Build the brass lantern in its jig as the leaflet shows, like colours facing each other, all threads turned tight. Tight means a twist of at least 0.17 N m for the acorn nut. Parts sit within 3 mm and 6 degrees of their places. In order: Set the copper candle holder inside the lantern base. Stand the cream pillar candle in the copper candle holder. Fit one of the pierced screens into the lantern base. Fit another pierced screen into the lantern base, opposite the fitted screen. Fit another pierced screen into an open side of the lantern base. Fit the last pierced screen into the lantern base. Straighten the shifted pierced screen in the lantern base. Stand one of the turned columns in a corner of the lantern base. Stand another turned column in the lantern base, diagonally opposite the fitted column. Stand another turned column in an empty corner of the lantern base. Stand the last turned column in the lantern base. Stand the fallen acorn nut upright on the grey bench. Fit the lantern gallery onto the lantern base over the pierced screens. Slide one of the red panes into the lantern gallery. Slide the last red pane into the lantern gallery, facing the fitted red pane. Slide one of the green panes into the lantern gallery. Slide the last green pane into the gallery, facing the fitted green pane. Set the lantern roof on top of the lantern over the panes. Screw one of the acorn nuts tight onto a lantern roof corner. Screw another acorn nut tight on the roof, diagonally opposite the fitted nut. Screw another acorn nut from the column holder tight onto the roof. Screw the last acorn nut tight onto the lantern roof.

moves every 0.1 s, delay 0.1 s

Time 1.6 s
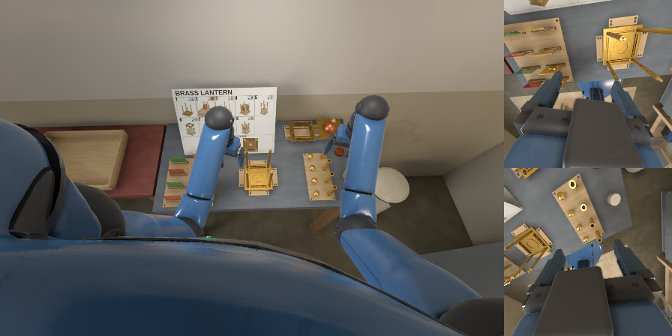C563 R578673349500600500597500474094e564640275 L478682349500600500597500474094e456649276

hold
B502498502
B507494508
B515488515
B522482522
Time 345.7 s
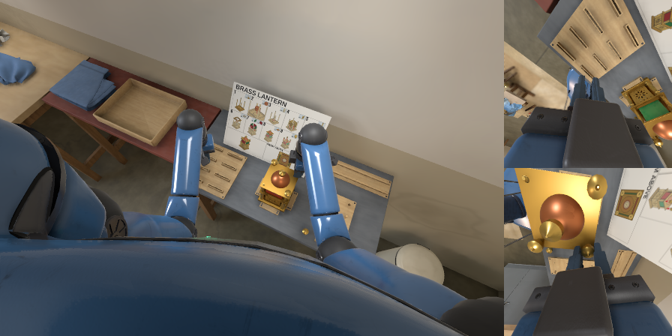C563 R543691341500600500526500596024e552645263 L456692355500600500599500517013e452649276

R500499500500555500500
R500499500500555500500
R500499500500554500500
R500499500500554500500
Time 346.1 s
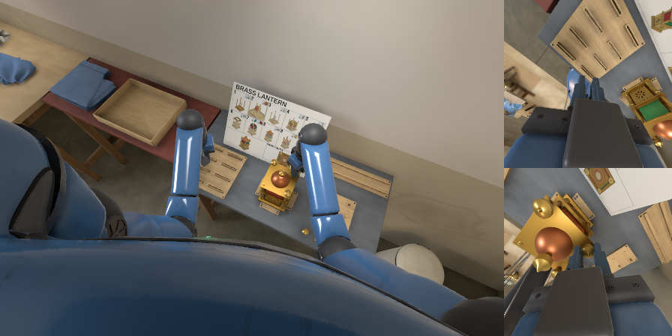C563 R543691341500600500589500545024e552645263 L456692355500600500599500517013e452649276

R500499500500554500500
R500499500500554500500
R500499500500555500500
R500499500500555500500
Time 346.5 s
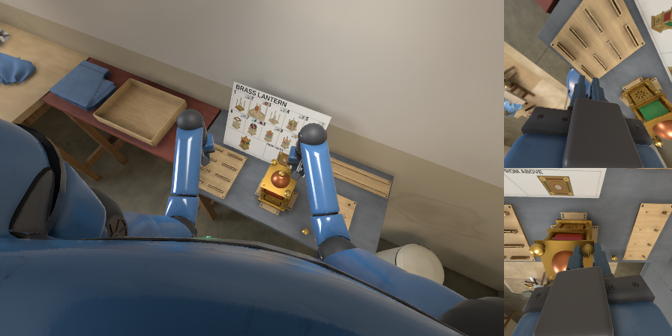C563 R543691341500600500593500464024e552645263 L456692355500600500599500517013e452649276

R500499500500554500500
R500499500500554500500
R500499500500554500500
R500499500500554500500
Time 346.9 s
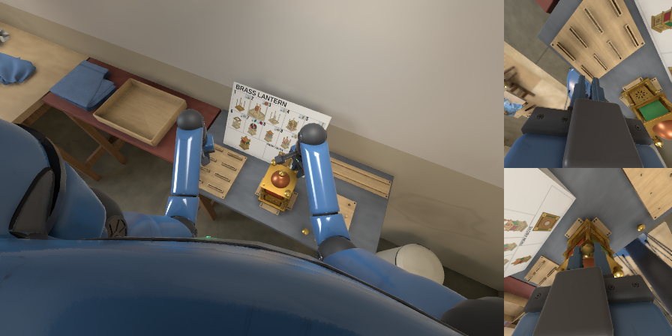C563 R543691341500600500536500407024e552645263 L456692355500600500599500517013e452649276

R500499500500555500500
R500499500500555500500
R500499500500554500500
R500499500500552500510
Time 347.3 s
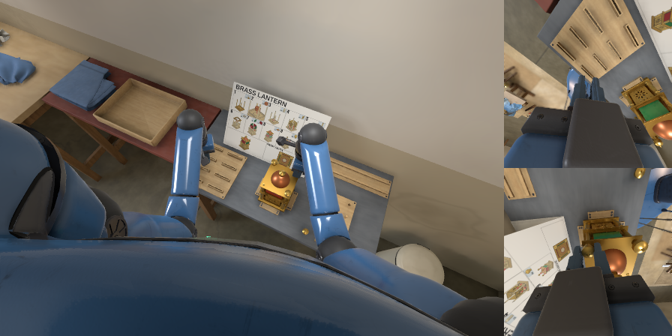C563 R543691341500600500455500411024e552645263 L456692355500600500599500517013e452649276

R500499500500540500507
R500499499500522500500
R500499499500490500500
R500499499500460500500
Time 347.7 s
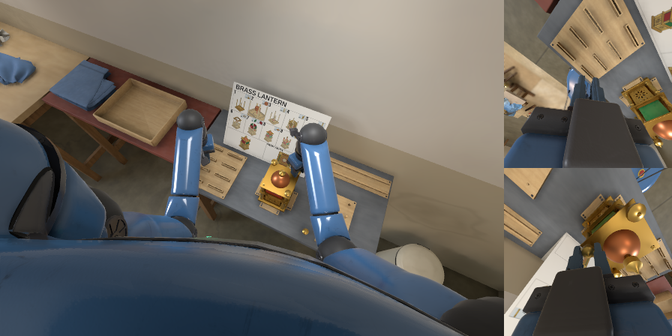C563 R543691341500600500413500451029e552645263 L456692355500600500599500517013e452649276

R500500500500448500500
R500500500500446500500
R500500500500445500500
R500500500500445500500
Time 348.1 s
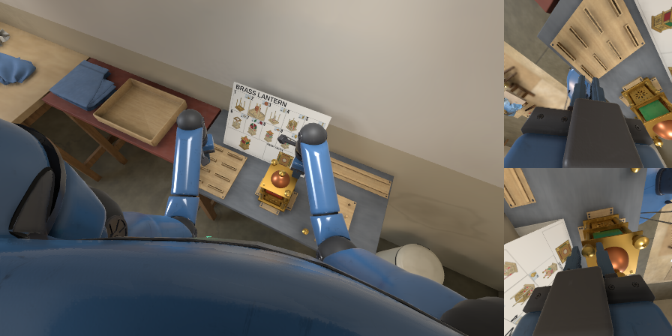C563 R543691341500600500465500406031e552645263 L456692355500600500599500517013e452649276

R500500499500446500500
R500499499500446500500
R500499500500446500500
R500500500500446500500
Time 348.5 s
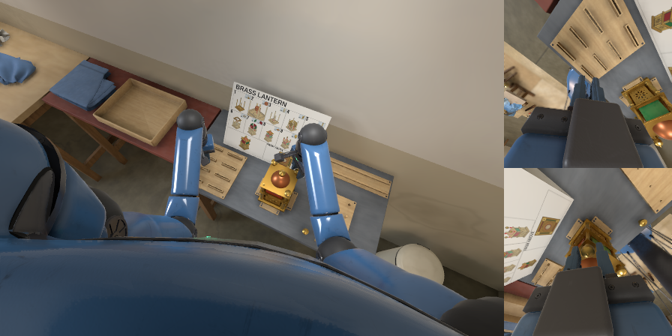C563 R543691341500600500547500412031e552645263 L456692355500600500599500517013e452649276

R500500500500446500500
R500500500500446500500
R500500500500445500500
R500500500500445500500
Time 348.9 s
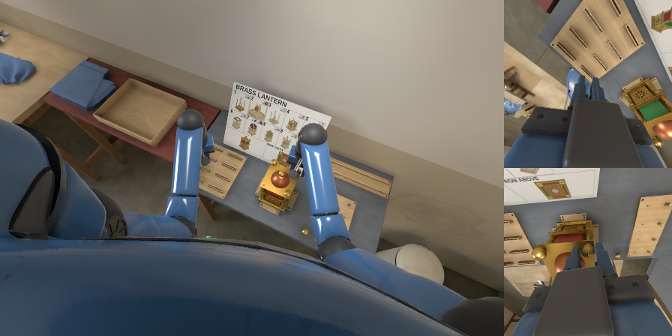C563 R543691341500600500597500475031e552645263 L456692355500600500599500517013e452649276

R500499500500446500500
R500499500500446500500
R500500500500445500500
R500500499500446500500
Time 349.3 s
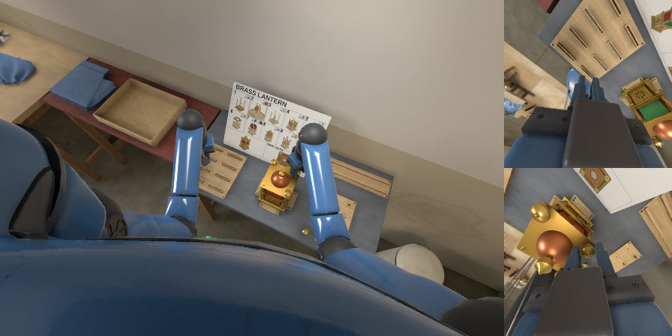C563 R543691341500600500583500555031e552645263 L456692355500600500599500517013e452649276

R500499499500446500500
R500500500500446500500
R500500500500446500500
R500500500500446500500
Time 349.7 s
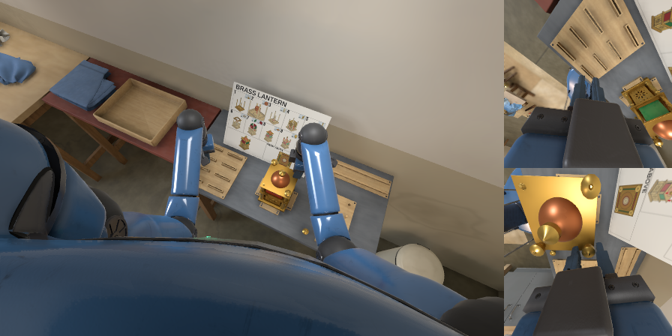C563 R543691341500600500515500599031e552645263 L456692355500600500599500517013e452649276

R500499500501445500500
R500499500501445500500
R500500499500446500500
R500500500500448500489
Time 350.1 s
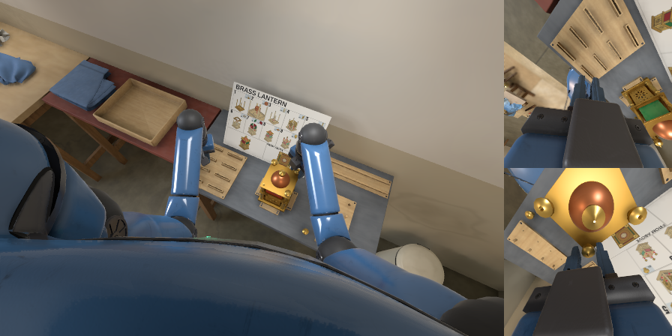C563 R543691341500600500436500577031e552645263 L456692355500600500599500517013e452649276

R500500500500460500500
R500500500500474500500
R500500500500487500500
hold
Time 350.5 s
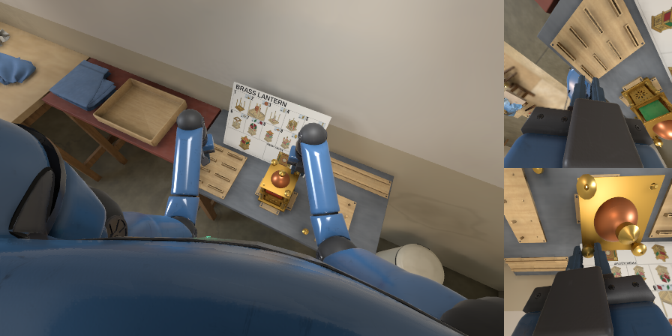C563 R543691341500600500403500526024e552645263 L456692355500600500599500517013e452649276

hold
R500500500500501500495
hold
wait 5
R500501500500523500500
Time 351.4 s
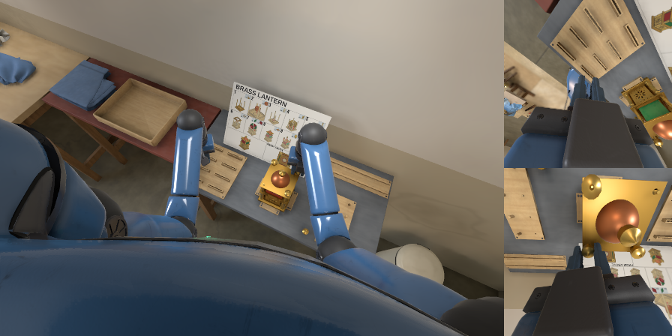C563 R543691341500600500403500523024e552645263 L456692355500600500599500517013e452649276

R500501500500546500500
R500501500500553500500
R500501500500554500500
R500501500500555500500
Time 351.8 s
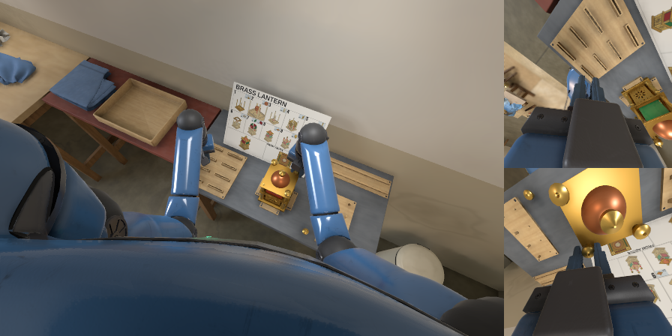C563 R543691341500600500429500571024e552645263 L456692355500600500599500517013e452649277

R500501500500555500500
R500501500500555500500
R500501500500554500500
R500501500500554500500
